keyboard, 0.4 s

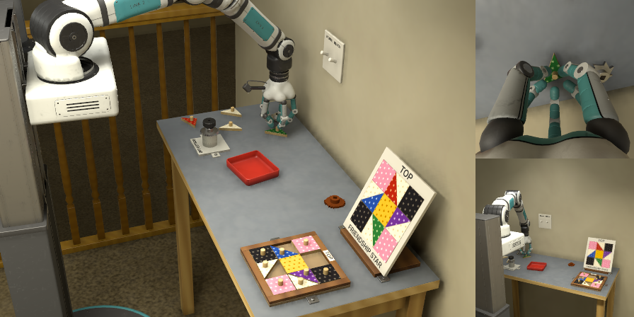R 122 1017 1866, 0 100 0, 81 1 59, 31, tips 0 -23 147, 22 -7 147, 14 20 146, -13 18 147, -22 -7 147. Base. Camera 1060, 0 53 85, 100 0 0

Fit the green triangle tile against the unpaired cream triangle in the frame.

> f16 w1 x14 thumb 0 5 0 index -6 2 0 middle -1 -3 0 ring 3 -4 0 little 5 2 0
